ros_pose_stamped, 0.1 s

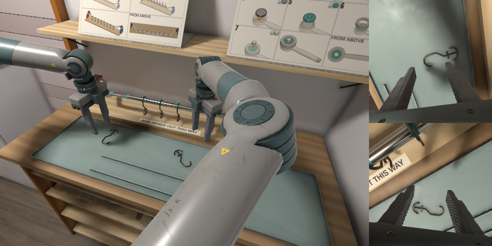R 756 -159 99, 1 1 -100, -50 -87 -1, 64. L 610 209 90, 3 -2 -100, 100 5 3, 60. Base. Camera 213 -340 599, 71 33 -63, 45 -89 3
right_pose: {position: {x: 0.7555, y: -0.1593, z: 0.0989}, orientation: {x: -0.966, y: 0.258, z: -0.002, w: 0.003}}
right_gripper: {position: 0.0642}
left_pose: {position: {x: 0.6098, y: 0.2085, z: 0.0899}, orientation: {x: 0.690, y: 0.724, z: 0.003, w: 0.017}}
left_gripper: {position: 0.0602}
base: {forward: 0.0000, left: 0.0000, turn_left: 0.000}

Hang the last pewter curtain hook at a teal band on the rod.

right_pose: {position: {x: 0.7554, y: -0.1592, z: 0.0987}, orientation: {x: -0.966, y: 0.258, z: -0.002, w: 0.003}}
left_pose: {position: {x: 0.6123, y: 0.2089, z: 0.0913}, orientation: {x: 0.813, y: 0.580, z: 0.026, w: 0.046}}
base: {forward: 0.0001, left: 0.0000, turn_left: 0.000}
